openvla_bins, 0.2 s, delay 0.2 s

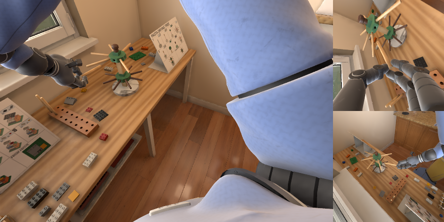R -391 -159 655, -8 -10 99, 29 95 11, 0, tips 0 -10 175, 15 15 178, -15 3 175. Base. Camera 687, 0 -65 -76

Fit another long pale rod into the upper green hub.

139 127 147 137 135 122 0 128 128 128 128 128 128 128 128 128 128 128 128
